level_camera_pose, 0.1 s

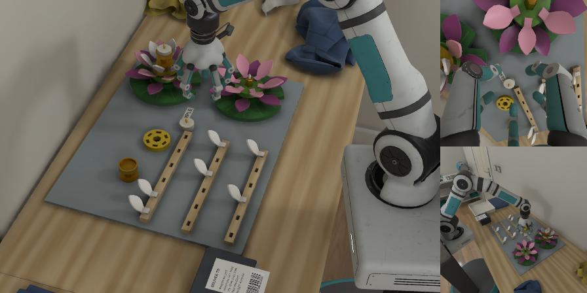R -11 1119 1332, 2 100 1, -8 1 -100, 77, tips 0 -47 147, 44 -14 147, 28 38 146, -27 37 146, -45 -14 147. Base. Camera 1246, 2 71 71, 100 -3 0
R497780583502600501492501400077t500500500i500500500m500500500r500500500l500500500 B500500500

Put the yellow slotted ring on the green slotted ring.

R485783573501600500496500400077l501500500
